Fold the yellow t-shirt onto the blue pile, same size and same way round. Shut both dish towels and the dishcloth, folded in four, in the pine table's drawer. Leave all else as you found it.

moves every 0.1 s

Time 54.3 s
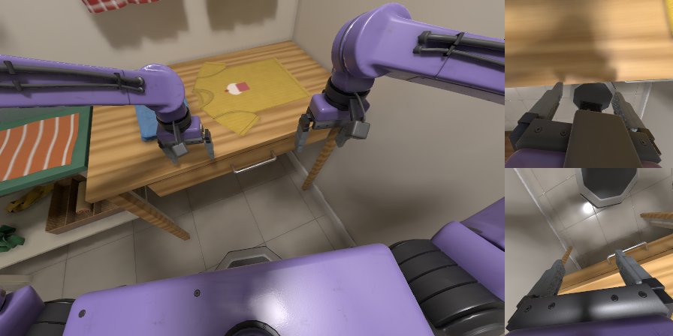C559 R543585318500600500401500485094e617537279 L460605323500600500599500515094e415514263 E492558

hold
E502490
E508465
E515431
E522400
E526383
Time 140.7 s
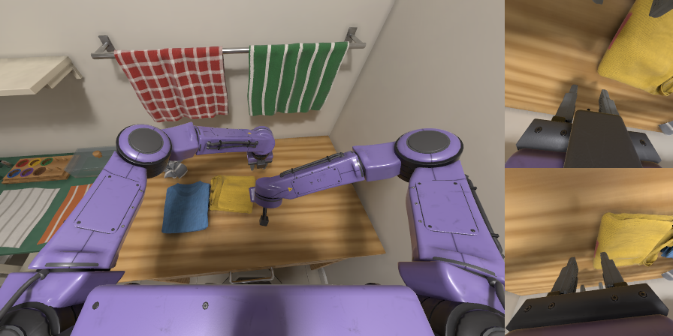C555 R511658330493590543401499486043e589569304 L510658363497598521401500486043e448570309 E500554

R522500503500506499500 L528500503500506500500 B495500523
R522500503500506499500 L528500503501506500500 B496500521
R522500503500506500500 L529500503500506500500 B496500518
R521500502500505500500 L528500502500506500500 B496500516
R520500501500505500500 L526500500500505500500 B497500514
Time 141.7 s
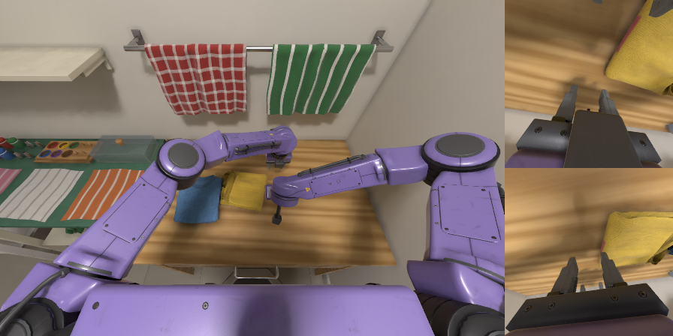C555 R525658330499590543400499499043e598567300 L528658364500598522400500499043e464576305 E500554

R506500499500502500500e504502498 L508500498500502500500
R504500499e504503498 L506500499e503504498
R503500500 Le499504499
hold
hold
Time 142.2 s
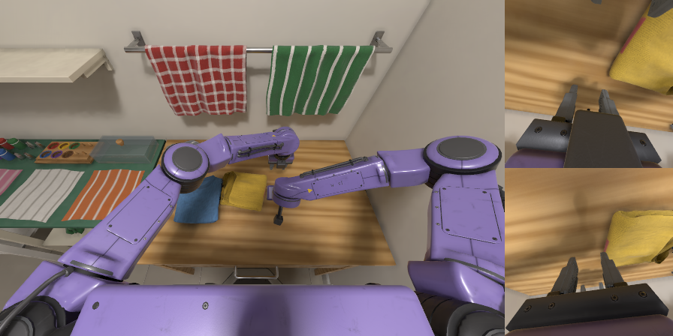C555 R527659330500590543400500500043e600568299 L530659364500598522400500500043e466579304 E500554

hold
R499500499
hold
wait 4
R497499502501500502500
R493497505503501504500
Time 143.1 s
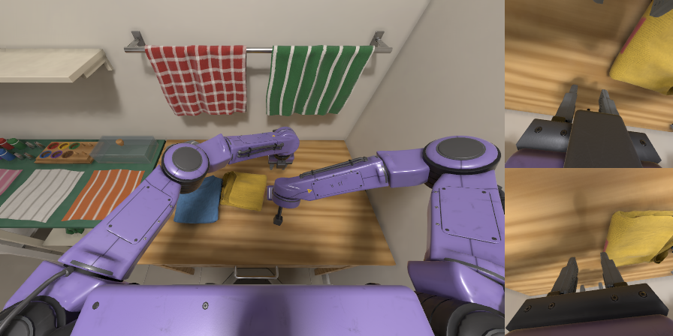C555 R526659330499590544400499500043e600569300 L530659364500598522400500500043e465579304 E500554

R488494508505501506500e499498501
R484492511507501509500e498496501
R478489513509501512500e496495502
R473486515510501516500e495495502
R467483514510500519500e495496502
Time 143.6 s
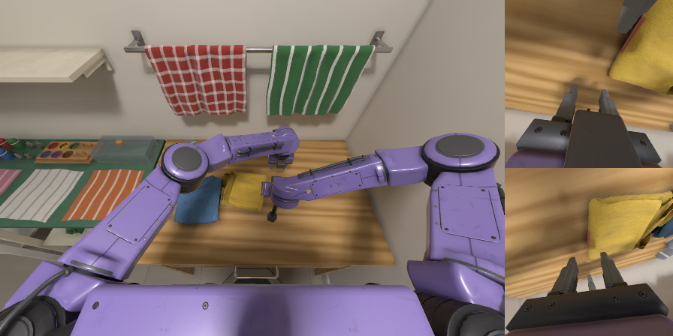C555 R518655335486583553401483501043e599568300 L530659364500598522400500500043e465579304 E500555

R462480513510499522500e495496502
R457477510510497524500e496497502
R452473506508496527500e493494503
R449471501506493529500e492492503
R447469493503491530500e494493502
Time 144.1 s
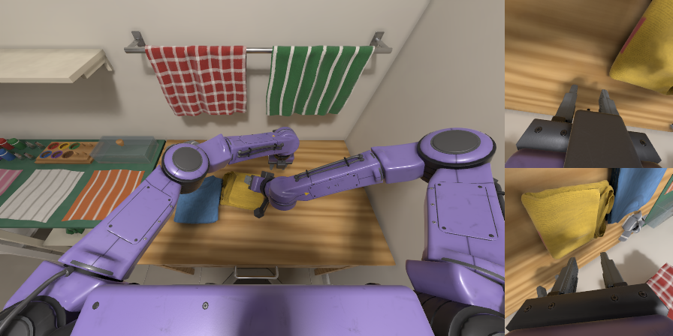C555 R500645339457567561413450493043e596565301 L530659364500598522400500500043e466579304 E500554

R446470484500488530500e494495502
R446471475496485529500e491494503
R449473466492482527500e490491503
R453478457488479523500e490492503
R460484448485477518500e491493502
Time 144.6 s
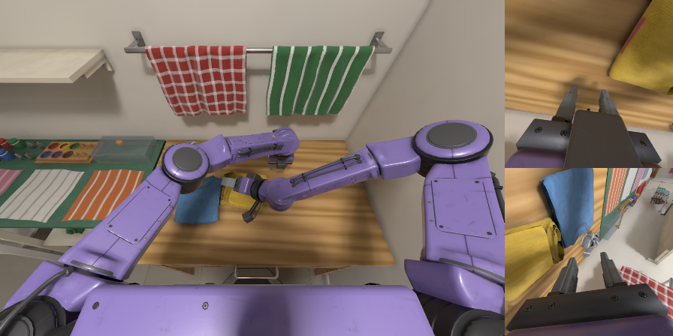C555 R479635327424548543441421483043e592562303 L530659364500598522400500500043e466579304 E500554

R467491443482476513500e492493502
R477499439480475506500e490492502
R487508438478476499500e490492502
R498516439479477492500e489491502
R509523444480480486500e489491501
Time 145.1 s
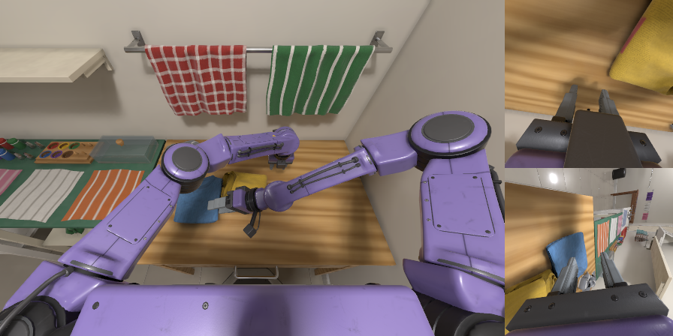C555 R472635303414551502449415489043e587558303 L530659364500598522400500500043e466579304 E500554

R519529452482484480500
R527534462486488475500e489492501
R534537473490492471500e489492501
R538537485494496469500e489491501
R542535498499501468500e489491501
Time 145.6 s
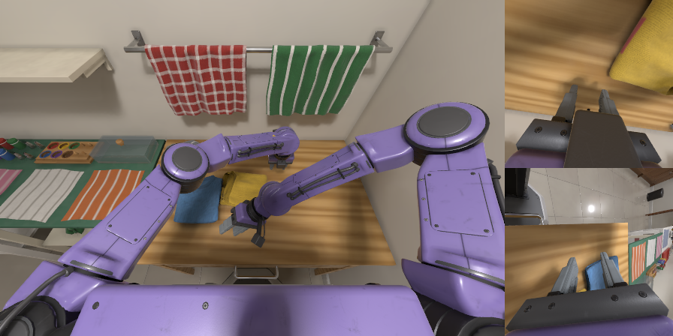C555 R484649290438576481423436493043e583554304 L530659364500598522400500500043e465579304 E500554

R543532509504505468500e489490500
R542528519509508470500e488491500
R539523527513511473500e488491500
R535517533516513477500e489491500
R531510538518514481500e489491499
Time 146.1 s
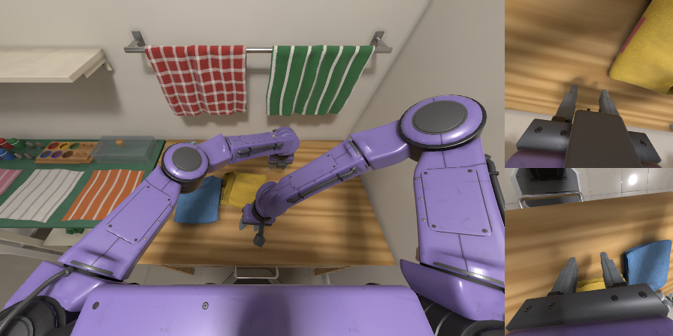C555 R500659299470595498405470499043e579551304 L530659364500598522400500500043e466579304 E500554

R526505540519514485500e490492499
R522500541520514488500e491493499
R517496539520513491500e491494500
R513493536520512494500e492494500
R509491533518511497500
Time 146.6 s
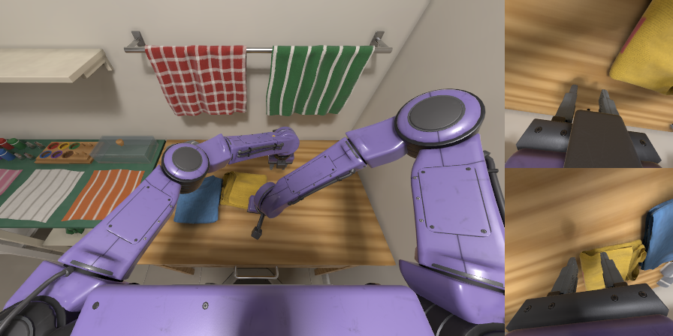C555 R508659314486595528402483511043e576549304 L530659364500598522400500500043e466579304 E500554

R507490529516509499500
R504490524514507500500
R503492519511506500500
R501494513508504500500
R501496508505503500500
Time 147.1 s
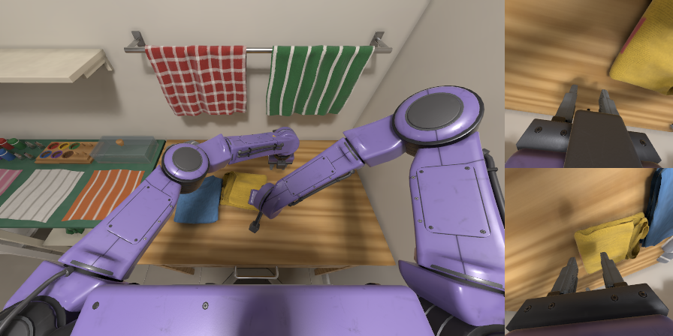C555 R509656323490589544403481517043e574547303 L530659364500598522400500500043e466579304 E500554

hold
hold
hold
R500500500500500500497 L499500500
R500503500 L494502498500502502500
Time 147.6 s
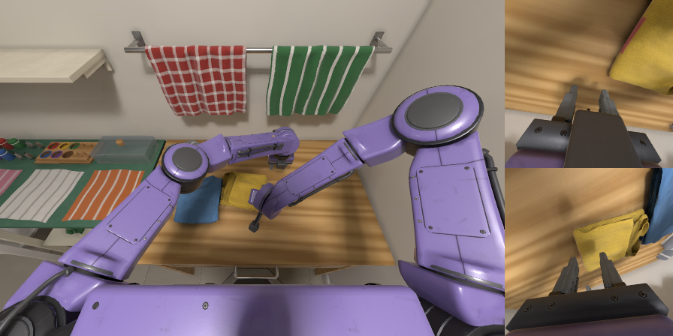C555 R509655324490588546403480517040e573547303 L530659364500598522400500500043e465579304 E500554

R500507500500500500497 L488505495500504504495
R500512500 L481508492501506507500
R500516500500500500497 L475511490501508510496
R500518500 L471512488501509511500
R499518500 L471512488500510512500
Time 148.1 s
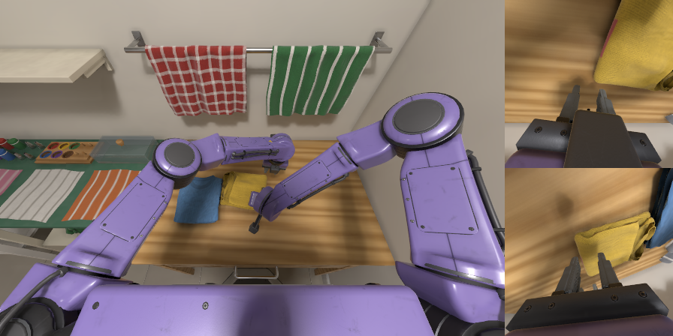C555 R509661324490588546403481517034e572551305 L521663360491597524401489510034e461577306 E500554

R499516500 L474510490500508510500
R500512499 L481508492500506508500
R500507500 L488504495
Le495503501
L498501499500501501500
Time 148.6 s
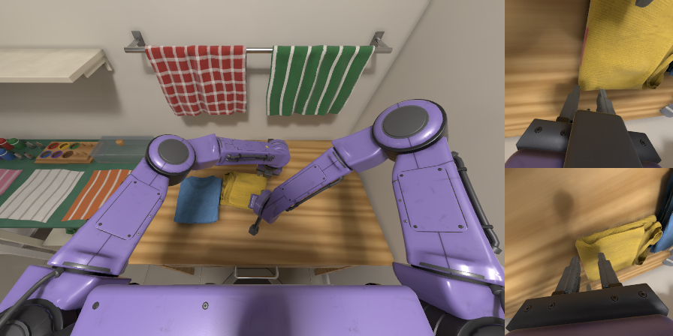C555 R509665324490588546403480517034e571554306 L515665358485596525403480517034e458575307 E500554

hold
hold
hold
R501505500 L500505499
R502511500 L501510499
R503518500 L501517498
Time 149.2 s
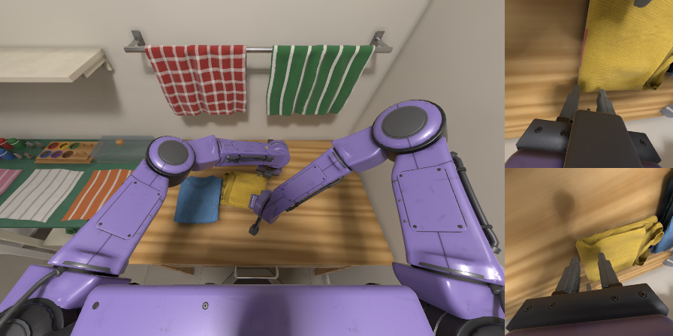C555 R509666324490588546403481517034e571555307 L515666358485596525403480517034e458577307 E500554

R502520501 L501520499
R502520500 L500520498
R501517500 L500517499
R501514499 L500514499500500500497
R500511500 L500512500
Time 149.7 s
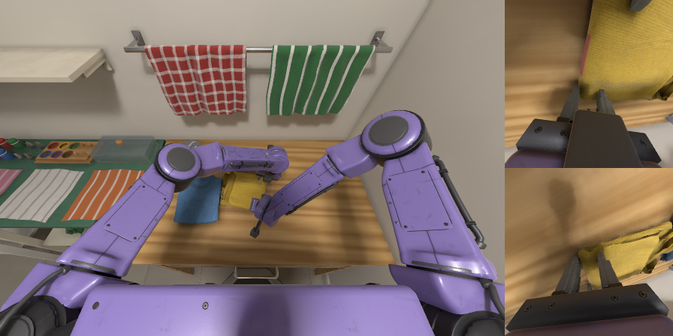C555 R510673324490588546403481517034e570561308 L515674357485596525403480517031e460581306 E500554

R500508500 L500508500
L500506500
hold
hold
L500505500500500500503
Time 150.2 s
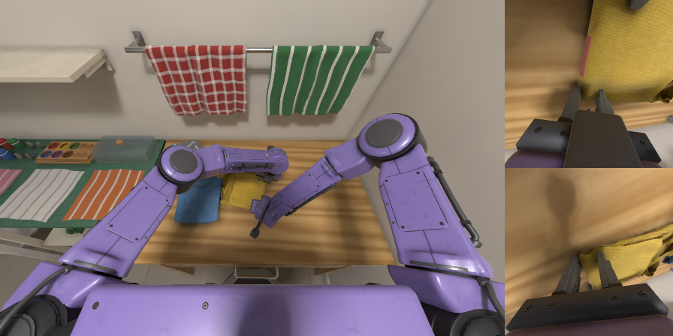C555 R510675324490588546403480517034e569563309 L515675358485596525404480517031e461582306 E500554

L500505500500500500503
hold
L500504500500500500497
hold
hold
hold
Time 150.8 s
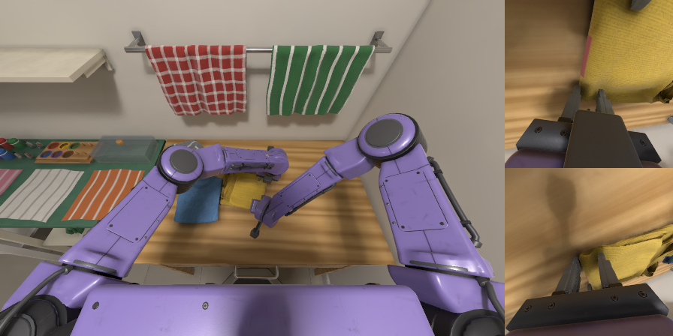C555 R510675324490588546403481517034e569563309 L516675357485596525403480517031e461582306 E500554

hold
R499502501500500500492 L498504501499500500495
R497502501500500500486 L496504501499500500490
R495501502 L495503501
R495501501500500500492 L494503501500500500490
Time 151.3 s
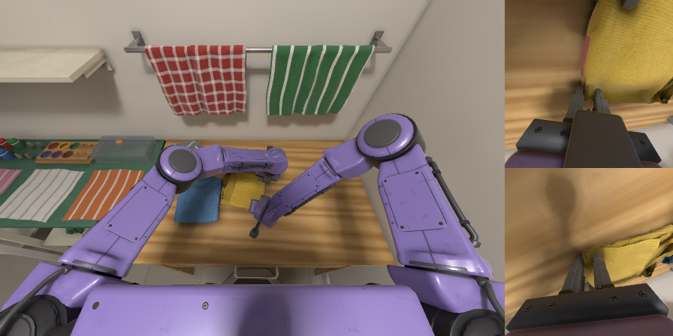C555 R509675324490588546403480517013e569563309 L515675358485596524403480517013e460582306 E500554

R494501502 L494503501
R494501501500500500495 L494503502500500500495
R494501501 L493502502
R495501501499500500495 L493503502500500500495
R496501501 L494503502500500500495
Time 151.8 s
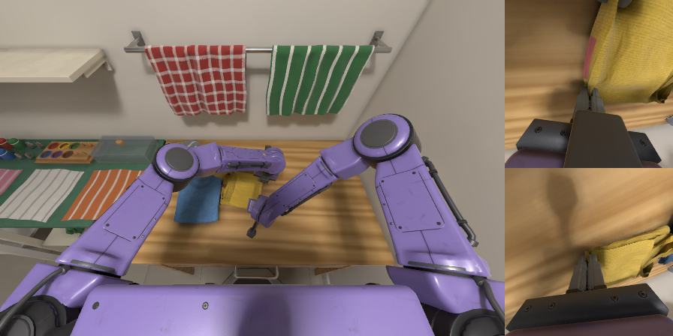C555 R507675325490588546404480517006e567563309 L513675358485596525403480517008e458581307 E500554

R497502502 L495503502
R498502501
hold
hold
R504496499 L503498499
R509490498 L508492498
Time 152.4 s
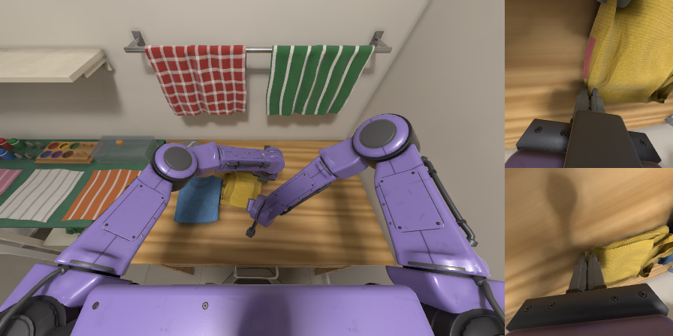C555 R507674325490588546403480517006e567563309 L512675358485596525403480517008e458581307 E500554

R513482497 L513483497
R515475496 L515474496e503488500
R511469496 L512468496500500499500
R506465497500500499500 L506464498
R500463499500500498500 L501463499500500498500
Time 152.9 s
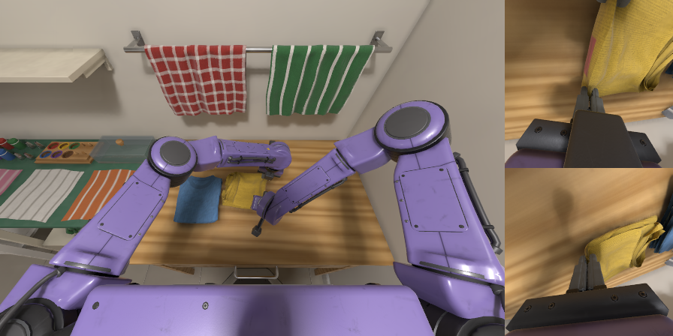C555 R511664323490588546404480517006e572554306 L517665356485596525403481517008e458575307 E500554

R498462500500500497500 L498462500500500497500
R497462500499500497500 L497462500499500497500
R497462500499500497500 L497461500e485478501
R497462500499499497500 L497462500499499498500
R497463500500498497500e506475486 L496463500499497497500
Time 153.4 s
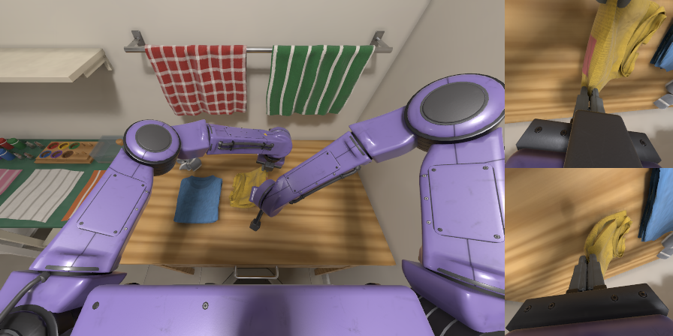C555 R511649323493589545403484517006e574541300 L516649356489596524403484517008e453565307 E500554

R496463500500495497500 L493464502500495497500
R495464501500493497500 L490463503500492497500
R494463502500491496500 L486463504500491497500
R493463504500490496500 L484463505499490496500
R492464504500490496500 L481464505499490496500e478482497
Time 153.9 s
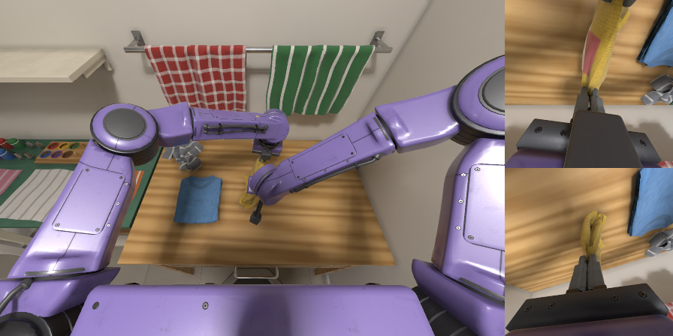C555 R509634324493589545401489508006e577531294 L512635357491597523401489507008e446556307 E500554

R491466505500490496500e510489490 L479465506499490496500
R492469506500490496500 L477469506500490496500
R492472506500490496500 L477472506500490497500
R492476506500489496500 L477477504500489497500
R491480506500488497500 L478480503500488497500
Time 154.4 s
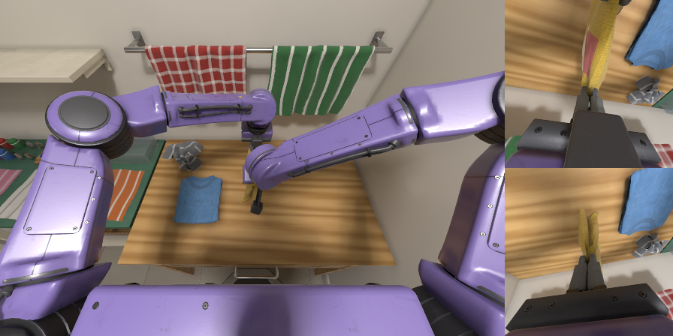C555 R505622326492590544400494493006e580528290 L503622360493597522400494494008e437550305 E500554

R491483506501487497500 L477483501501487497500
R491485507501486497500 L477485501501485497500
R491486507501485497500 L476486501501485498500
R491486508501484497500e508507503 L475486502501484498500
R491487508502484498500e508508504 L475487501501484498500e482492493
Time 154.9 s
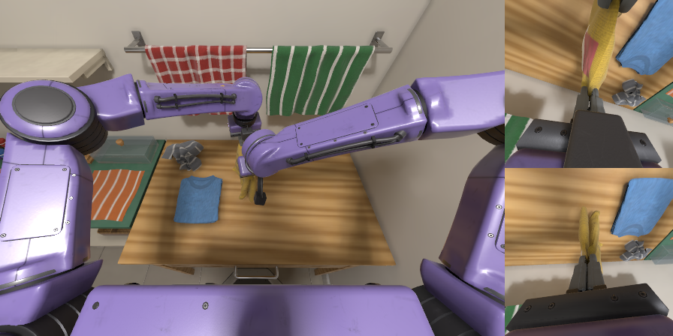C555 R502615329487590542403498474006e583529290 L494616360492597522403498474008e430544302 E500554

R490488508502484498500e507509504 L474487501501484497500
R490488509502485498500e505508504 L474489501501484497500
R490489509502485497500 L473489501501485497500
R490489510502485497500 L472489501501485498500
R490490510502484497500 L473490500501485498500
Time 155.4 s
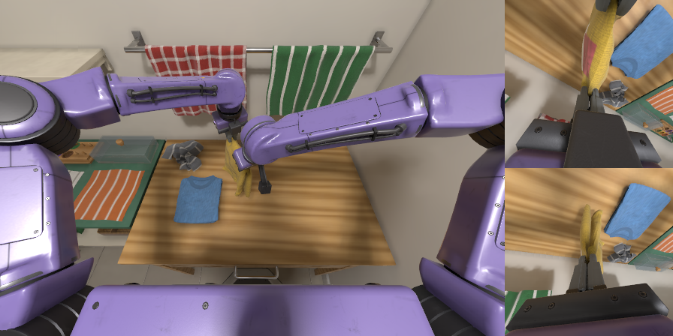C555 R498610332481589541411503454006e585531292 L483611361492597522411503454007e422541298 E500554

R489491510501484498500 L473491500501484498500
R489492510501484498500 L473492500501484498500
R488493510501484498500 L473493501502484498500
R488494510502485498500 L472494500502484498500
R488495510502485497500e497512509 L473495500501484497500
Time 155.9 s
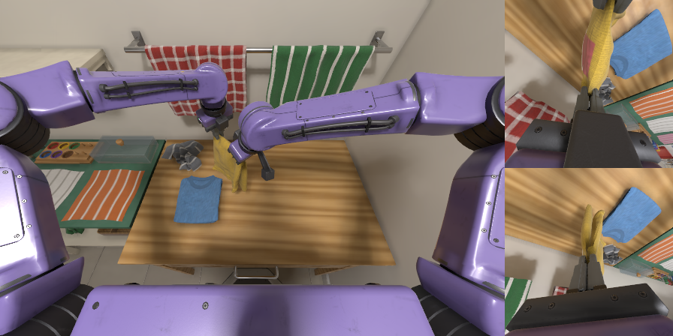C555 R493607336475589538424506436006e585535294 L472608361490597522424507436007e416538294 E500554

R487496510502485498500 L473496500501484497500
R487498510502484498500 L473497500501484498500
R486499511502484498500 L473499500501485498500e485499491
R486499511502484498500 L474499499502485499500e485500491
R485499511502484499500 L474500498502485499500
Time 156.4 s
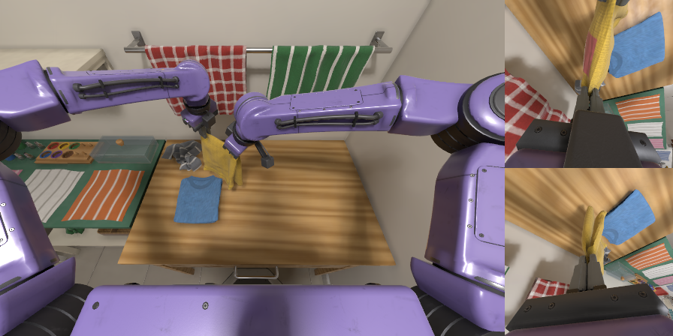C555 R488606341471589534440511421006e583540298 L461607361489597522439511421007e409536290 E500554

R483499511502485499500 L474500498502484500500
R483500511502485500500 L473499498502484500500
R482500511503485500500 L474499497502484500500
R482500511503484500500 L474500496502484499500
R480500511503484500500e487517510 L474500495502484499500
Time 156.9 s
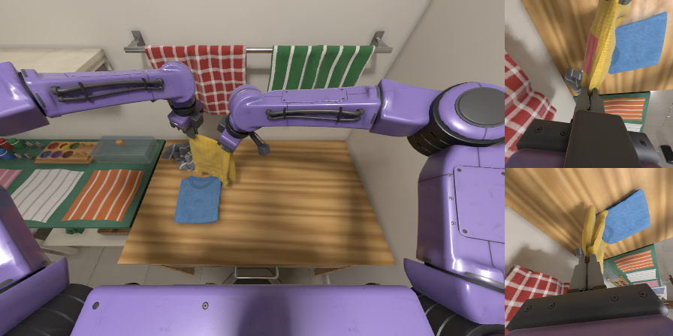C555 R481606345464589530458513410006e579545302 L450607360485596522458514410007e405535286 E500554

R479499512502484499500e485518510 L473500495502484499500
R478500512502485499500 L473500495502484500500
R478499513503485499500 L474500494502484500500
R478500512503484500500 L474499494502484500500e488500489
R478500512503484500500 L474500493502484500500
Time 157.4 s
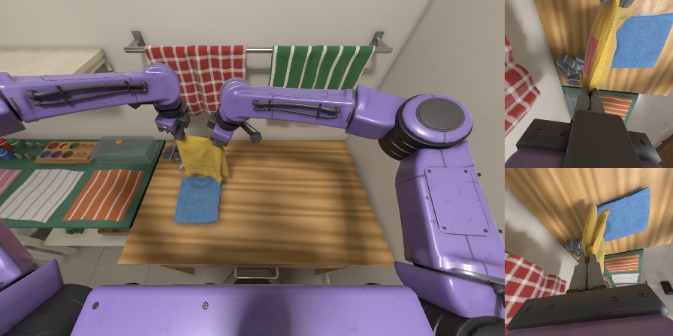C555 R472606350460588524479517404006e572552305 L439607358481596521479517404007e400534281 E500554

R477500513502484500500 L474500493502484499500
R477500513502485500500 L475500493502485499500
R480500511502487500500 L479500494502487499500
R485499508502490500500 L483500495501490500500
R491500504
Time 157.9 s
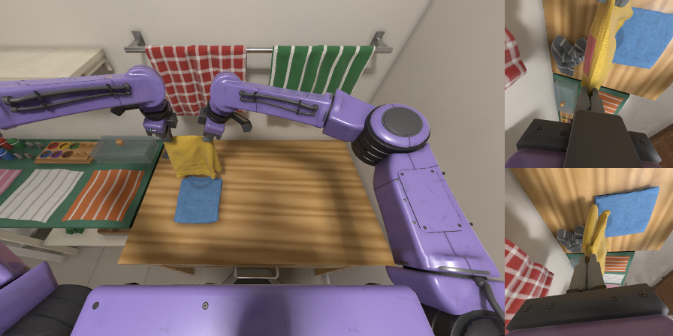C555 R464606355456588518499519402006e563557307 L430607355478596520498520402007e396534277 E500554

R496499502
hold
L500499500
hold
hold
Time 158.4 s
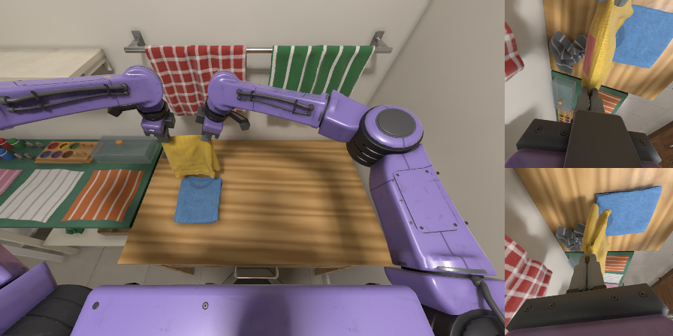C555 R462606356456588517501520402006e561558307 L429607355478596519500520402007e396534277 E500554

hold
hold
L500500500500499500500
hold
R500501502 L500502502
R500504507 L500504507
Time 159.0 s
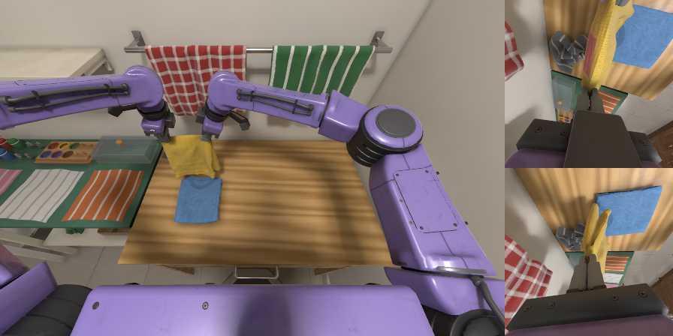C555 R462606356456588517501520402006e561558307 L429607355477596519501520402007e396534277 E500554

R499509513 L499509512
R499514518500499500500e490515502 L499513517
R499518519e490518502 L499518518
R499520516 L499520515501499500500
R500522510501499500500 L499522509
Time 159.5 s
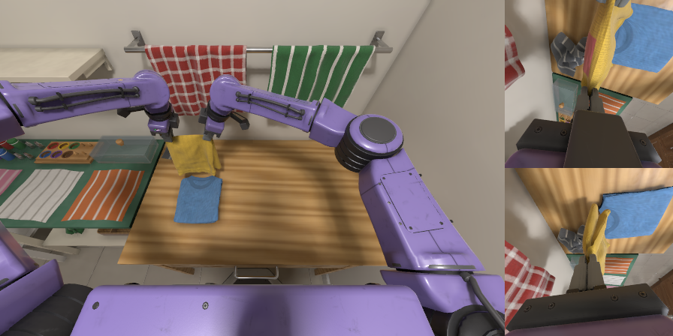C555 R462613362455588517501519402006e557563308 L428613361477596519502520402007e399536281 E500554

R500524504 L499523503
R500524499502499500500 L500524498502499500500
R500524495503500500500 L501524495502500500500e495509502
R501521491503500500500 L501522491503500500500
R501518486504500500500 L501518486503500500500
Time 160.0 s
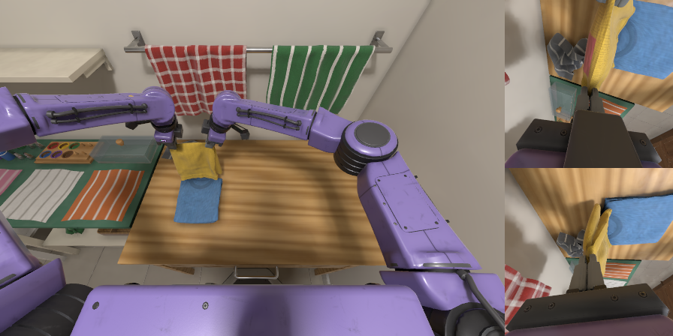C555 R462622361455587519502522403006e558567308 L428623360477595521502522402007e398539283 E500554

R501514481504500500500 L500515481504500500500
R501512476504500500500e515497500 L501512476504500500500
R501511474503499500500 L501511474504500500500
R501512474503499500500 L501511474504499500500
R501513476503499500500 L501512476503499500500e488503488
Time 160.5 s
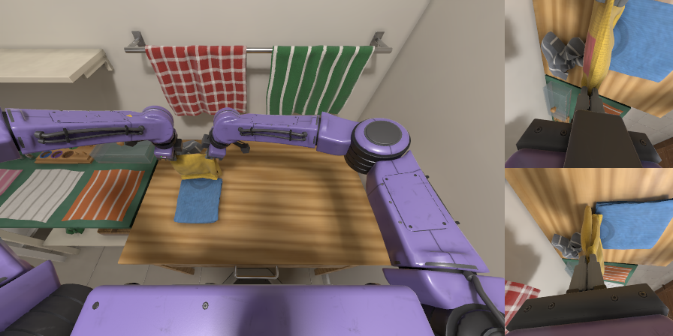C555 R462628352455586524502528404006e563566309 L428628351477594527502528404007e393539279 E500554

R501513477503500500500 L500513477503499500500
R501514477503500500500 L501514477503500500500
R500513477503500500500 L500514477
R501514477503500500500 L501514477503500500500
R501515478503500500500e502499500 L501515478
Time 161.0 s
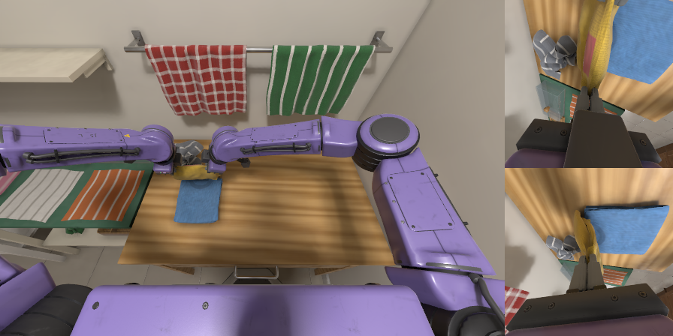C555 R462633343455585528502532405006e565563308 L429633342477592530502532405007e389541275 E500554

R501515479503500500500e502500500 L501515478503500500500
R501515479e502501500 L500515479503500500500
R501516479503500500500e501501500 L500515479503500500500
R500516479e500502500 L500516479
R500517479503499500500e497505501 L501517480502500500500
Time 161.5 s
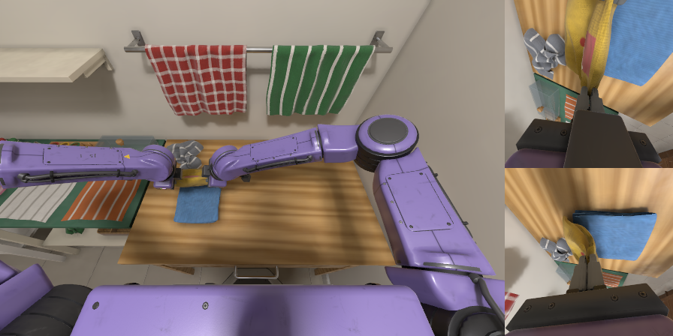C555 R463639335455584531501535406006e565564308 L429640333477591534502535406007e386543272 E500554

R500517480 L501517480502500500500e495509499
R501517480503500500500 L501517480503500500500e495509499
R501518480 L501518480e494511499
R501517480503500500500 L501518480503499500500
R501518481 L501518481
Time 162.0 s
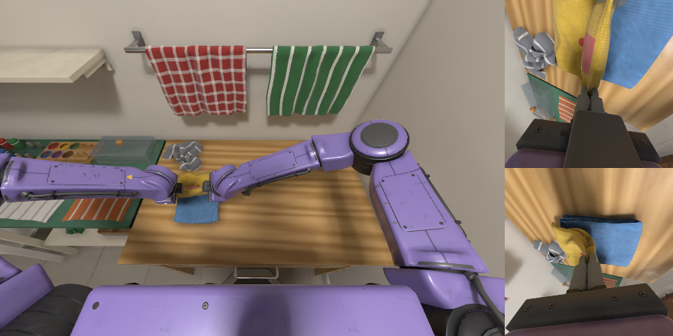C555 R463647327455583534501538408006e564567309 L429647325477590537502538408007e384547272 E500554

R501519481503500500500 L501518481503500500500
R501519481503500500500 L501518481503500500500
R501518481503500500500 L501518481503500500500
R501518481503500500500 L500519481503500500500
R501518481503500500500 L500519481503500500500
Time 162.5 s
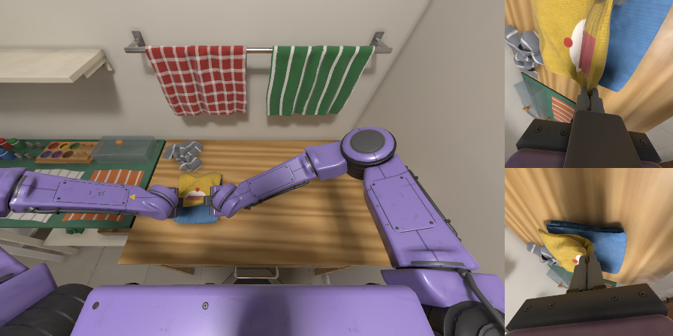C555 R463655319455581537501542409006e562571309 L429655318477588540502542409007e383551273 E500554

R500518481503500500500 L500519481503500500500
R500519482503500500500 L501519481503500500500
R500519482503500500500e495520499 L501519481503500500500e498517505
R501517483 L501517484e498517504
R501514486502499500500 L500514486502500500500
